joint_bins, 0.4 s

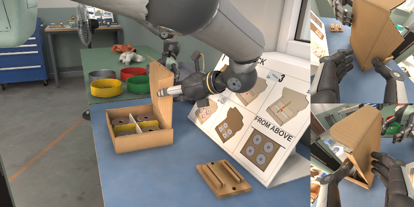R joints 75 38 -99 76 -56 58 116, 478 -76 967, -46 80 -39, 89 43 -18, 44, tips 0 -31 145, 23 30 146, 0 30 146, -23 30 146. L joints 81 30 -122 58 -38 78 117, 523 123 932, -47 -79 -39, -88 44 16, 43, tips 0 31 145, 23 -30 147, 0 -30 147, -23 -30 147. Torso joints 804. Base. Camera 224 -747 1234, 27 88 -39, 95 -30 -1

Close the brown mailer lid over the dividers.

126 132 131 134 130 123 128 64 128 128 128 128 128 128 128 128 128 128 128 128 126 153 147 174 125 88 126 91 128 129 128 128 128 128 128 128 128 128 128 128 128 128 128 128
